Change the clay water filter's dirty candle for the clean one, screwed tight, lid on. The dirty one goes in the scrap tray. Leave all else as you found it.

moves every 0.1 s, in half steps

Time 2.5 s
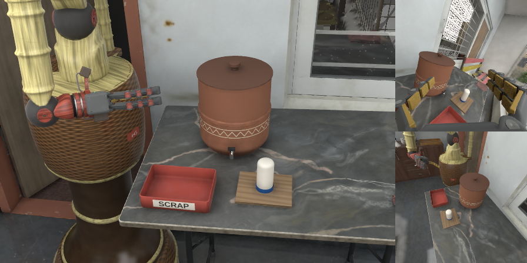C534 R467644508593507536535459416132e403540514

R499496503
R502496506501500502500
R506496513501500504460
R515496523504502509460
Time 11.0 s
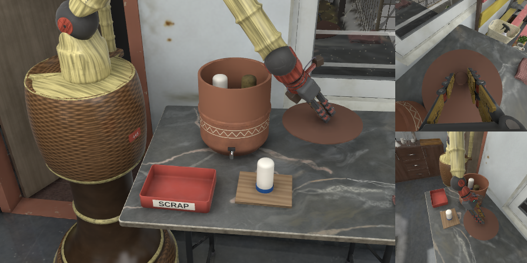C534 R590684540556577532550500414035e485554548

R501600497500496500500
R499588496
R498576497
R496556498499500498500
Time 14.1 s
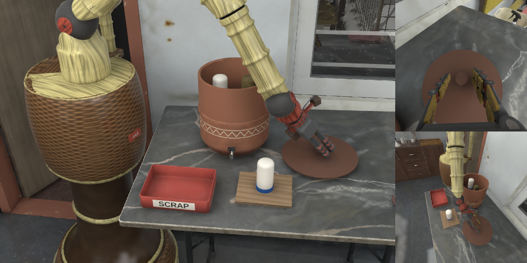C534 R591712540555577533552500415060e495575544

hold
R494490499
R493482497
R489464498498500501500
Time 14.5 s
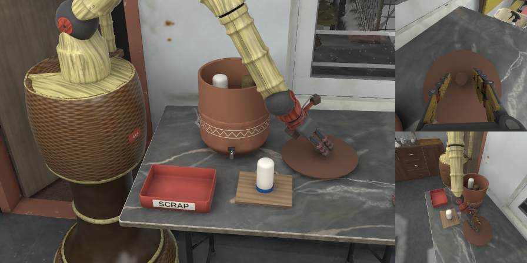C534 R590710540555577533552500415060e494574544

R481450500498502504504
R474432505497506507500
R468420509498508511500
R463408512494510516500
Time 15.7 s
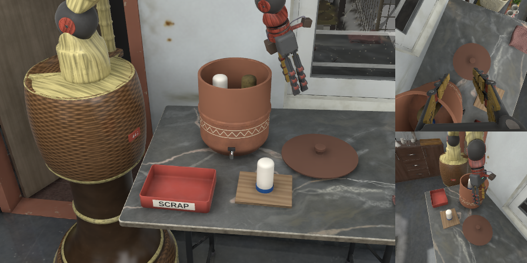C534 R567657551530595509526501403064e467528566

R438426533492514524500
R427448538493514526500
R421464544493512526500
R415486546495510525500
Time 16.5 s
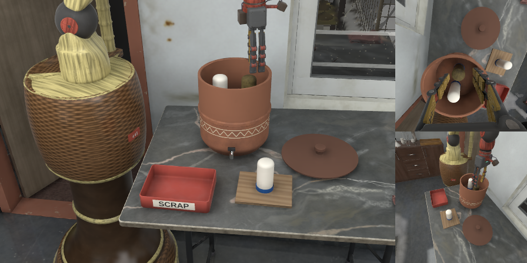C534 R539650567502600500512500401064e454518578

R473508513500504507500
hold
R494500502
hold
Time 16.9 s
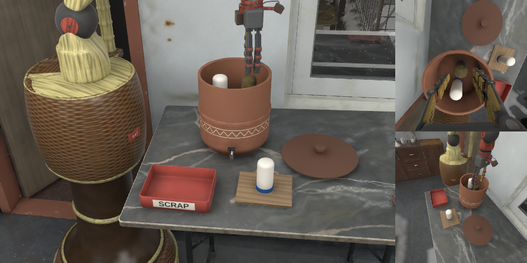C534 R537651568500600500510500401064e454518579

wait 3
R496496501
hold
hold
R497498499
hold
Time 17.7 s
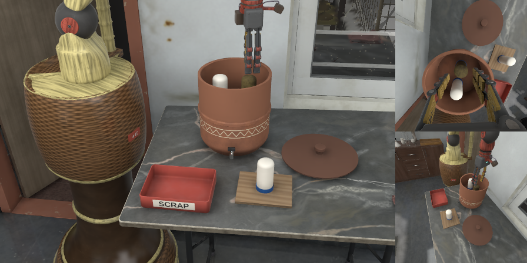C534 R537651568500600500510500401064e454518579

hold
R497504499
R497516499
R496532501498500501500
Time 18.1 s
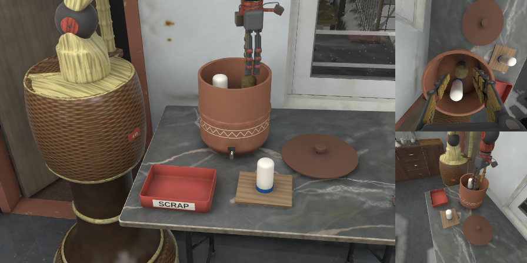C534 R537652568500600500510500401064e455519579

R496542501
R497548502500498500500
R497548499
R496546498
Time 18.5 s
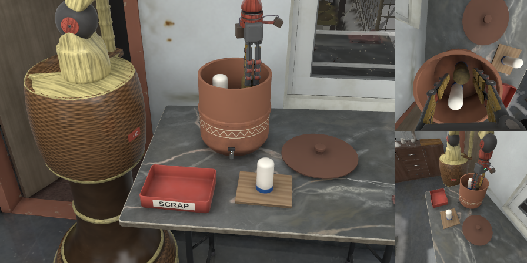C534 R537663569499600500511500401064e461523578

R496540498499500498460
R496528501499500498460
R496516501500500500460
R497506499
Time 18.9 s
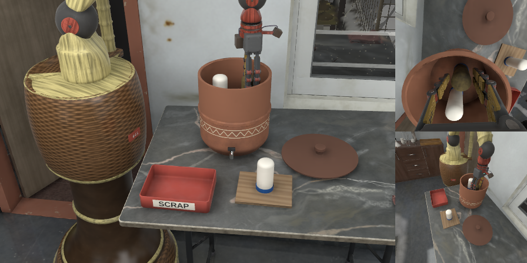C534 R537670569499600500511500401063e465525578

R499500498500502500500
R499496498499502498460
R497496499499502498460
R497496499500500500490
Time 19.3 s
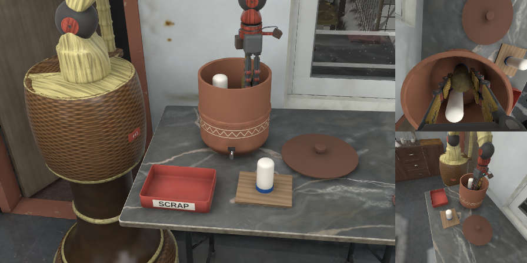C534 R537671568500600500510500401046e465526578

R497496499500490500490
R497496499500452500490
R497496499502410499500
R497496499502384499500
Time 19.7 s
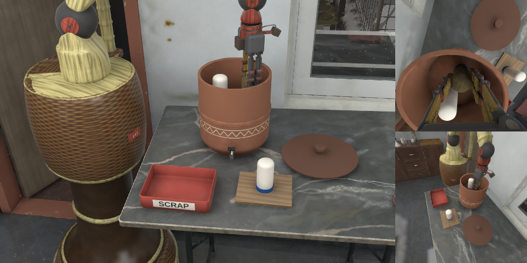C534 R537671569500600499531500405046e465526578

R496496498503380501500
R496496498503382501500
R496496498503382501500
R499496498503382501500
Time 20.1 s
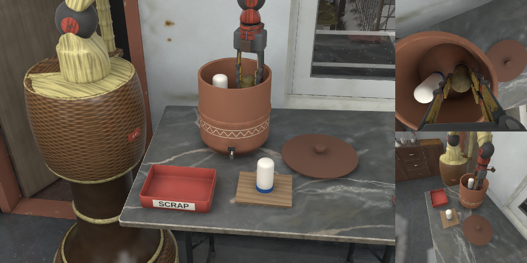C534 R537671569501600499595499469046e464525578

R499496498501382502500
R499496498501382502500
R499496498501382502500
R499496498501382502500
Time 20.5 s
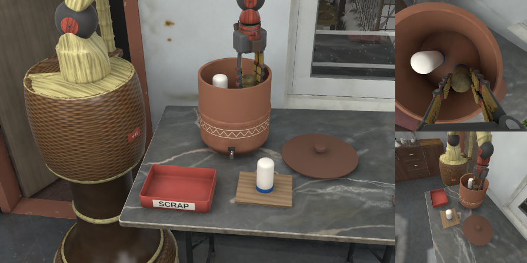C534 R537670569501600500587499549046e464525578

R499496498501382502500
R499496498501382502500
R499496498500382500500
R500496500500382500500
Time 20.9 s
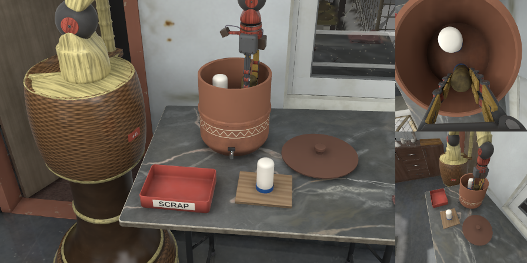C534 R537670568500600500532500595046e464526578

R500496500500382500500
R500496500502382499500
R500496500502382499500
R500496500502382499500
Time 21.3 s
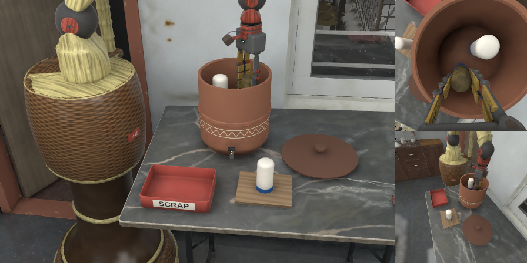C534 R537670568500600499442500582046e464526578

R498496501503380501500
R498496501503380501500
R498496501503382501500
R498496501503382501500
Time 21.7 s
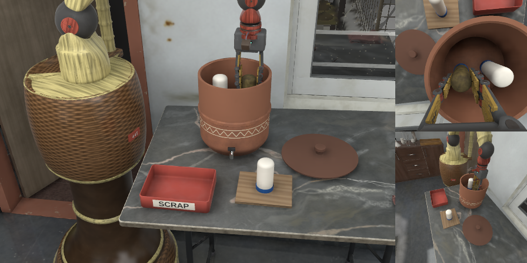C534 R537670568500600499401501512046e464526578

R498496501502382503500
R498496501501382502500
R497496499501382502511
R497496499501382502500
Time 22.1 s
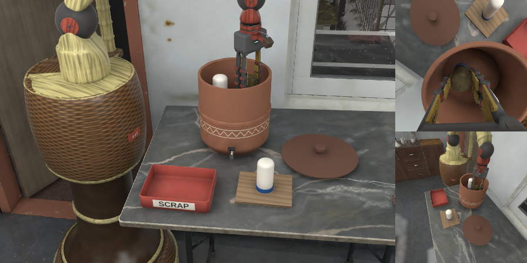C534 R537670568501600500425500434046e464526578

R497496499501390502500
R497496499501428502500
hold
R497496499500496500500
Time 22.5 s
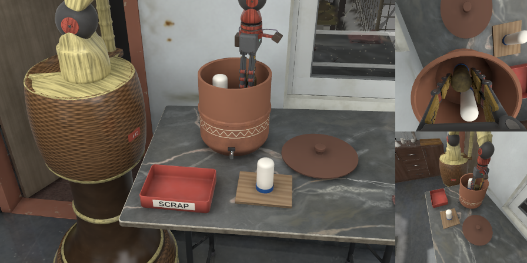C534 R537670568500600500468500405056e464526578

hold
hold
R497498499500500500500
hold
hold
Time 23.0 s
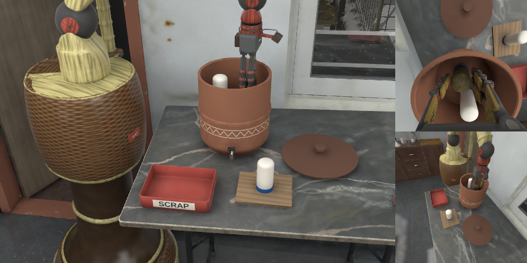C534 R537670568500600500468500405057e464526578

hold
R496496501500546500500
R496496501500592500500
R497496499497616499500
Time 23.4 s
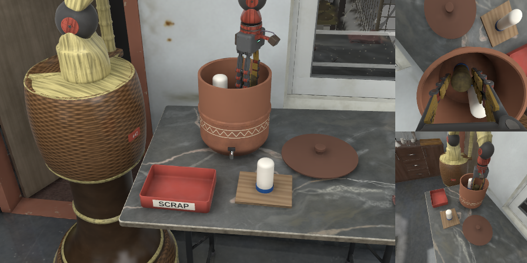C534 R537670569500600500433500426057e464526578

R497496499497618499500
R497496499499618498500
R496496498500618500500
R496496498500618500500
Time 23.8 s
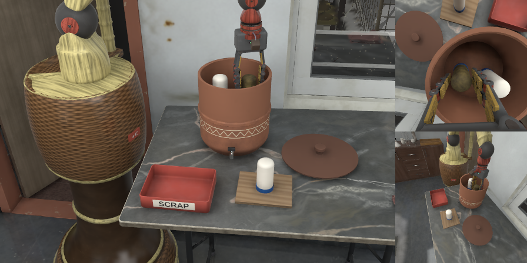C534 R537670568500600500400500499057e464526578

R497498499498618501500
R497498499497618499500
R497496499497618499500
R497496499499618498500
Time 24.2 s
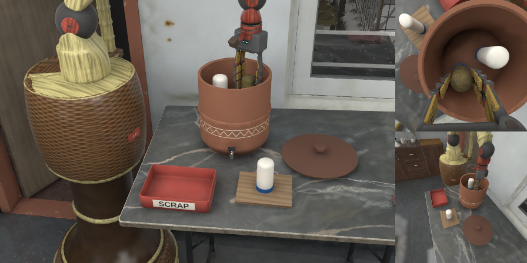C534 R537670568500600499425500566057e464526578

R496496501500618500500
R497498499500618500500
R497496499500618500500
R497496499500618500500
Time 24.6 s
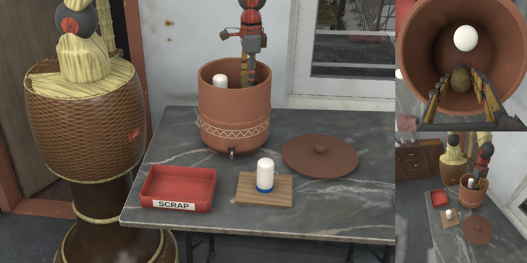C534 R537670568500600500509500600057e464527578

R497496499499618498500
R497496499497618499500
R496496501498618501500
R497496499500618500500
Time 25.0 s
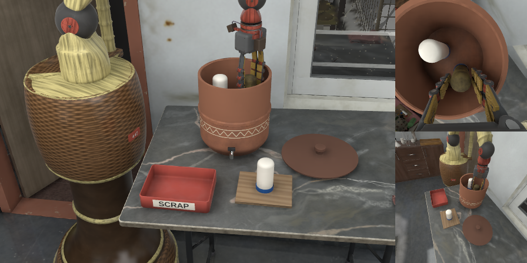C534 R537670569500600499573501568057e463527578

R496498498500618500500
R496496498499618498500
R497496499499616498460
R496496501499616498460
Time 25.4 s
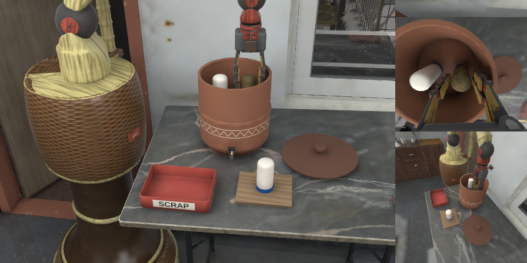C534 R537670568500600500598500482057e463527578

R496496501500610500460
R497496499500574500500
R497498499500532500460
R497498499500506500460
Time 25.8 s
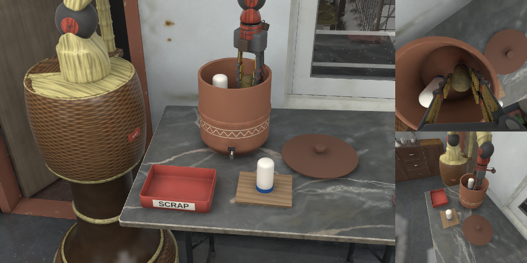C534 R537670568500600500581500441046e463527578

R497498499500490500490
R497498499500450500490
R497498499500410500490
R496498501500386500500
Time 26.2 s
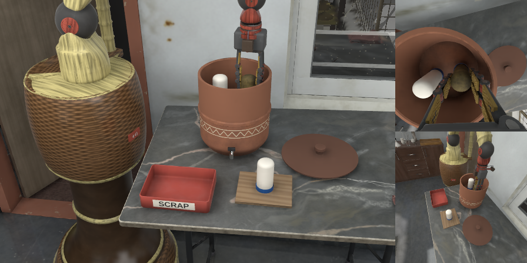C534 R537670568500600500598500480046e463527578

R496498501501382502500
R496498501501382502500
R496498501503382501500
R496498501503382501500
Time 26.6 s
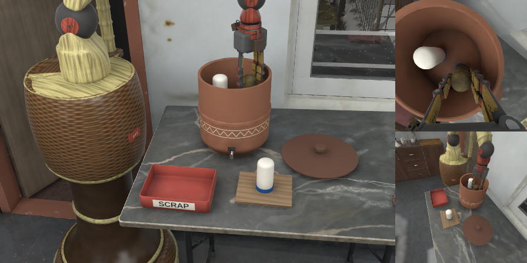C534 R537670568500600499581500559046e463527578

R496498501501382502500
R496498501501382502500
R496498501501382502500
R496498501501382502500
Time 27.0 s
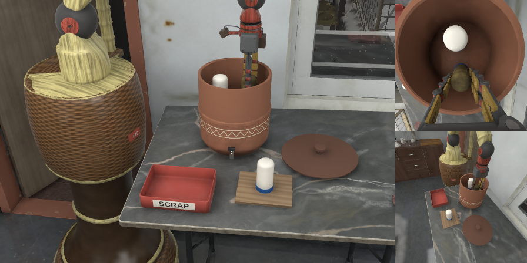C534 R537670568500600499511501599046e463527578

R496498501501382502500
R496498501501380502500
R496498501502380503500
R496498501502382503500
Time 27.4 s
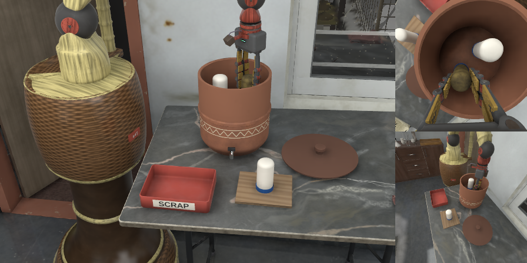C534 R537670568501600499433501574046e462527578

R496498501502382503500
R494498499504382502500
R494498499502382503500
R494498499502382503500
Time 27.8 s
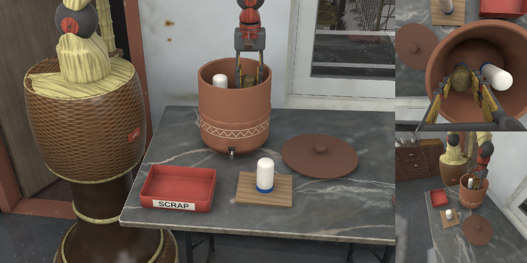C534 R537670568501600499401501511046e462527578

R496498501502382503500
R496498501501382504500
R497498499499382503511
R497498499499382503500
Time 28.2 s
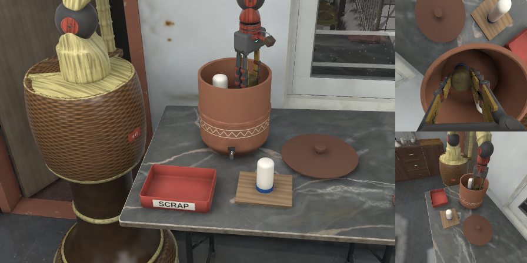C534 R537670568501600500425501433046e462527578

R497498499499390503500
R497498499499428503500
Re518494498
R496496498500496500500
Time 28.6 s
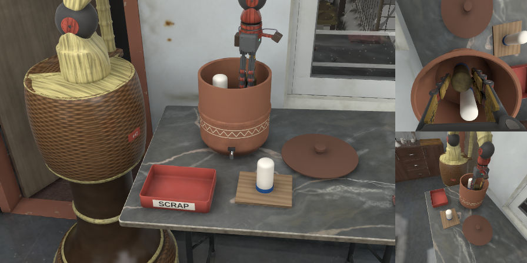C534 R537670569499600500469500405057e463527578

hold
hold
hold
R497496499500546500500
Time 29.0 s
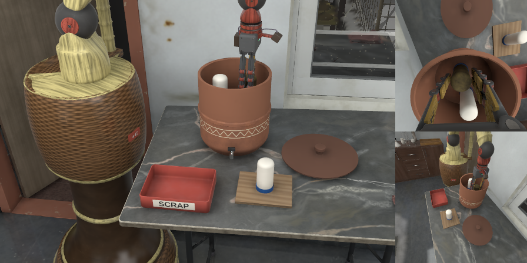C534 R537670568500600500467500406057e463527578

R497496499499592498500
R497496499499616498500
R497496499498618501500
R497496499498618501500
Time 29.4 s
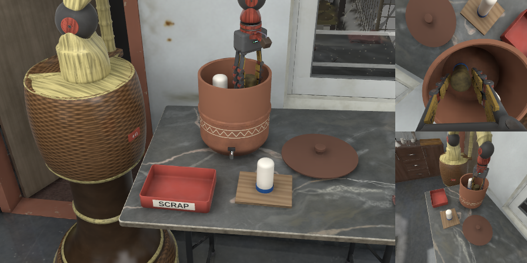C534 R537670568499600500409499458057e463527578

R497498499500618500500
R497498499499618498500
R497496499497618499500
R497494499497618499500
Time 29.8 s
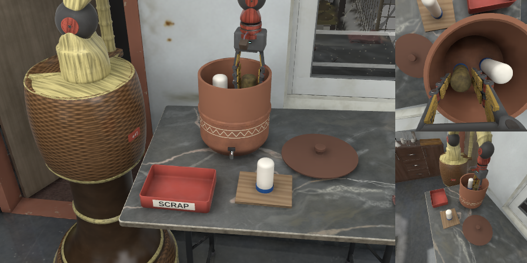C534 R537670568500600499408500539057e463527578

R497496499500618500500
R497496499500618500500
R497496499500618500500
R497496499497618499500
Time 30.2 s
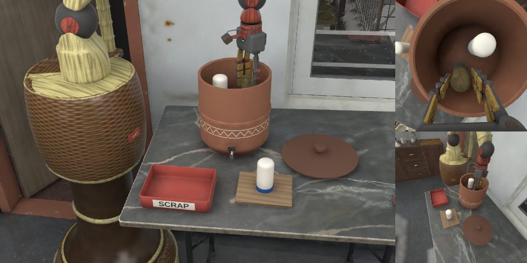C534 R537670568500600500467500595057e462527578

R497496499497618499500
R497496499500618500500
R497498499500618500500
R496498498500618500500
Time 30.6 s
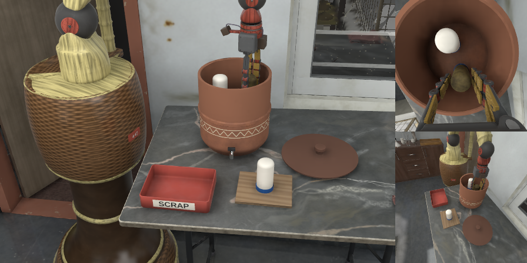C534 R537670568500600500539500592057e462527578

R496496501499618498500
R497496499499618498500
R496496501498618501500
R497498499498618501500
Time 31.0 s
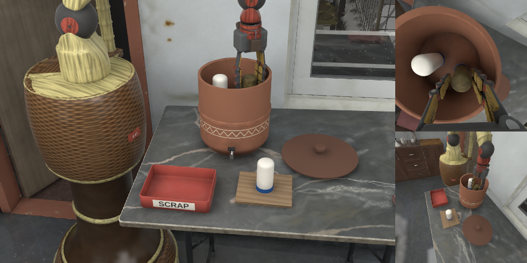C534 R537670569499600500597501523057e462527578

R497496499499618498460
R497496499499618498460
R497496499500610500460
R497498499500574500500
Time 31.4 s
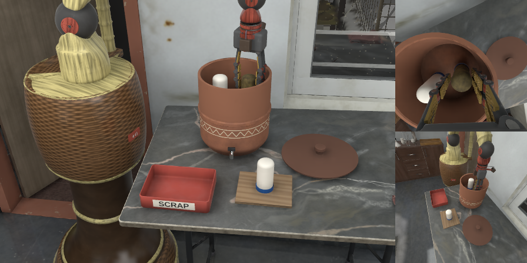C534 R537670569499600500585501447056e462527578

R499498498500532500500
R497496499499506498460
R496496501500490500460
R496496501500450500490
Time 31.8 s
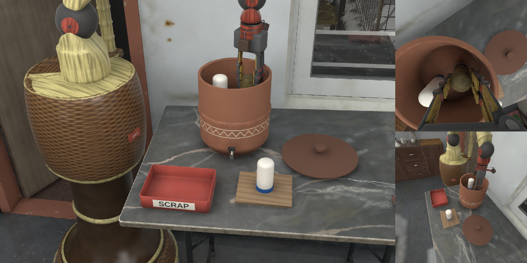C534 R537670568500600500584500446046e462527578

R496496501500408500490
R496496501502386499490
R496496501503382501500
R496496501503382501500
